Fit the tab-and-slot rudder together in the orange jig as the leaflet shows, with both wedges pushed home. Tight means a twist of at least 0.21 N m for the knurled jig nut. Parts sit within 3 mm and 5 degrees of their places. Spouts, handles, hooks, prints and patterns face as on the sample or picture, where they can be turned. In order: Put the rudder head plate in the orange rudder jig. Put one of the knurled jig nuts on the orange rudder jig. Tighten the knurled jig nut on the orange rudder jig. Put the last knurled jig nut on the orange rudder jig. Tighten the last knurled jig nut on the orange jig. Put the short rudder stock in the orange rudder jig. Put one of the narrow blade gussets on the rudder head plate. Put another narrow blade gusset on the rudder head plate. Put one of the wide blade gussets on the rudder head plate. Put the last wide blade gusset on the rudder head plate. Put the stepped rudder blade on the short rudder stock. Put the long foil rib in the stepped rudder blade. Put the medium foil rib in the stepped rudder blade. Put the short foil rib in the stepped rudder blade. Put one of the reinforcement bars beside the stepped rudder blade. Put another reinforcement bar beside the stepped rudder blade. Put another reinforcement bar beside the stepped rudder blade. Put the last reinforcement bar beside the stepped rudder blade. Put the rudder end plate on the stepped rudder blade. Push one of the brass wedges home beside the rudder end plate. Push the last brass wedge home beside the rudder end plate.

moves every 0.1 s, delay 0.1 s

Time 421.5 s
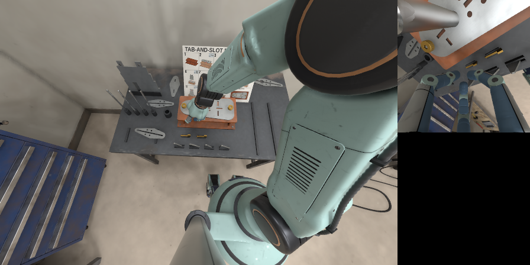C569 R492649325471595507526515404017t500483646i514508646m486508646e536516279

R498514494494518504500
R499509496496512503500
R499505497498508502500
hold
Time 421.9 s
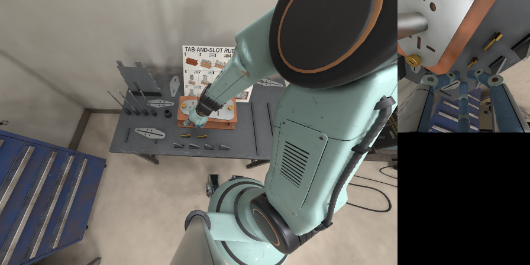C569 R492655322467594507497507400017t500483646i514508647m486508646e535519282

hold
hold
B498502500
B490508500
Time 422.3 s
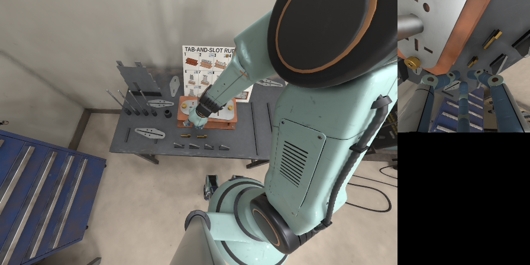C569 R491655321466594508494506400017t500483646i514508647m486508646e535519283

B480516500
B472524500
B467529500
B465530500
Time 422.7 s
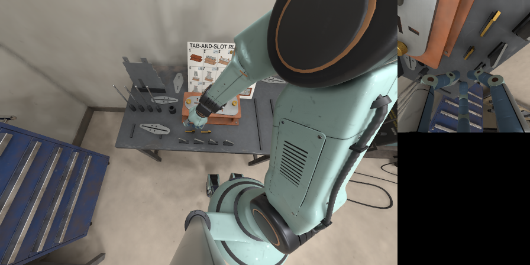C569 R491655322466594508494506400017t500483646i514508647m486508646e536519285

B467528499
B473522499
B481515500
R502501502 B492507500
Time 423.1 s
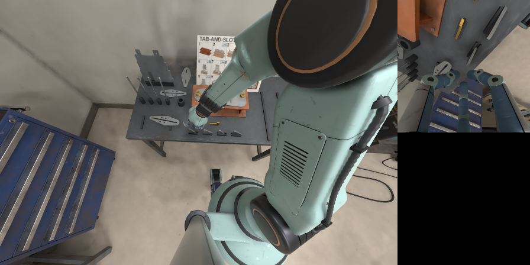C569 R492655322467594508494506400017t500483646i514508647m486508646e536519284

hold
hold
hold
hold
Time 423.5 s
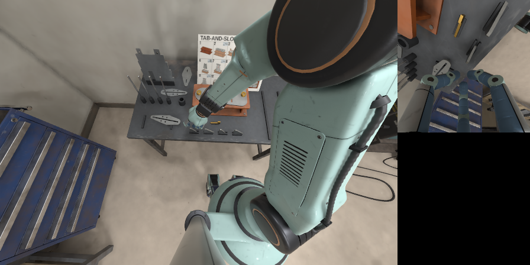C569 R491656321466594508494506400017t500483646i514508647m486508646e534519282

hold
hold
hold
R500507499
